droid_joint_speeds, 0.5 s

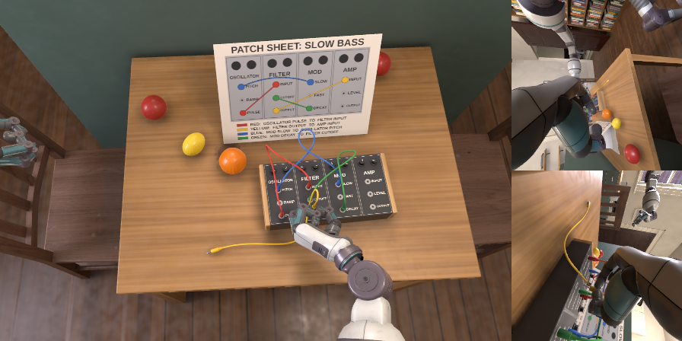R joints 2 68 23 105 133 -42 -144, 651 -517 110, 90 8 -44, -8 100 2, 0, tips 27 44 133, 28 68 136, 8 56 77. L joints 102 68 -68 118 127 -51 -113, 647 152 250, 58 -50 -64, 65 76 0, 12, tips 24 -35 133, 26 -81 135, 9 -55 93. Torso joints 369. Base. Camera 332 -433 1154, 34 7 -94, 19 -98 0

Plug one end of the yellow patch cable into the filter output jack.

[0.00, -0.06, -0.01, 0.01, -0.09, 0.03, -0.12, 1.00, 0.000, 0.000, 0.000, 0.000, -0.002, 0.000, 0.000, -0.002, 0.002, 0.00, 0.00, 0.00, 0.00, 0.00, 0.00, 0.00, 0.90, 0.000, 0.000, 0.000, 0.000, 0.000, 0.000, 0.000, 0.000, 0.000, 0.000, 0.000, 0.000, 0.000]
